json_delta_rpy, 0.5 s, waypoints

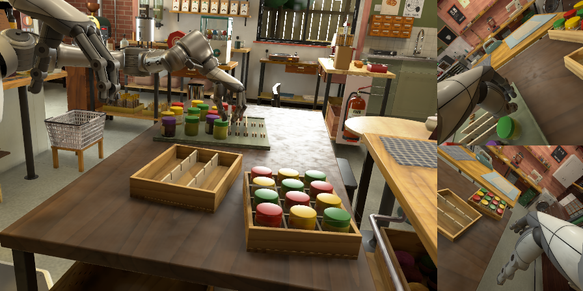R 617 -292 253, 0 0 -100, 100 0 0, 104, tips 9 -10 133, 25 112 135, 6 113 135, -11 113 131. L 766 276 93, 6 0 -100, -100 -6 -6, 10, tips 16 -37 134, 26 -63 136, 7 -63 135, -11 -44 71. Base. Camera 938 -800 365, -17 93 -32, 98 20 6

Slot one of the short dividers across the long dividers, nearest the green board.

{"right": {"position": {"x": -0.2, "y": 0.7, "z": 0.1}, "thumb": {"thumb_x": 0.0, "thumb_y": 0.1, "thumb_z": 0.0}, "index": {"index_x": 0.0, "index_y": -0.1, "index_z": 0.0}, "ring": {"ring_x": 0.0, "ring_y": -0.1, "ring_z": 0.0}}, "left": {"position": {"x": 34.6, "y": 176.3, "z": -9.0}, "rotation": {"roll": 0.2, "pitch": 0.4, "yaw": 4.6}, "thumb": {"thumb_x": 0.1, "thumb_y": -0.4, "thumb_z": 0.0}, "index": {"index_x": 0.0, "index_y": -0.1, "index_z": 0.0}, "middle": {"middle_x": 0.0, "middle_y": -0.1, "middle_z": 0.0}, "ring": {"ring_x": 0.0, "ring_y": -0.2, "ring_z": -0.1}}}
